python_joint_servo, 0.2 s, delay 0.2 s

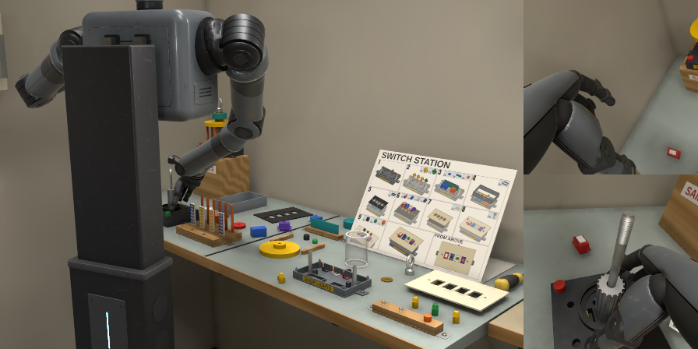R joints 48 -6 -85 46 42 -22 58, 492 251 50, -27 36 -89, 86 50 -6, 55, tips 17 -2 124, 28 94 126, 6 43 74, -13 40 66. L joints 14 63 -1 129 38 -105 68, 512 384 440, 1 -1 -100, -78 -63 0, 52, tips 17 0 123, 28 -93 125, 6 -44 75, -13 -40 66. Torso joints 894. Base. Camera -1151 -834 581, 89 41 -21, 42 -91 -1
right.servo_j([0.843, -0.104, -1.476, 0.797, 0.731, -0.385, 1.011])
right.gripper.move(0.055)
right.move_thumb(0.017, -0.002, 0.124)
right.move_index(0.028, 0.094, 0.126)
right.move_middle(0.006, 0.043, 0.074)
right.move_ring(-0.013, 0.040, 0.066)
left.servo_j([0.237, 1.094, -0.020, 2.244, 0.665, -1.839, 1.191])
left.gripper.move(0.052)
left.move_thumb(0.017, 0.000, 0.123)
left.move_index(0.028, -0.093, 0.125)
left.move_middle(0.006, -0.044, 0.075)
left.move_ring(-0.013, -0.040, 0.066)
torso.move(0.894)
base.move(0.000, 0.000, 0.000)

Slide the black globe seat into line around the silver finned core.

right.servo_j([0.844, -0.105, -1.477, 0.797, 0.735, -0.387, 1.009])
right.gripper.move(0.044)
right.move_thumb(0.017, 0.007, 0.124)
right.move_index(0.028, 0.089, 0.125)
right.move_middle(0.006, 0.044, 0.074)
left.servo_j([0.239, 1.095, -0.020, 2.243, 0.666, -1.840, 1.190])
left.move_ring(-0.013, -0.041, 0.066)
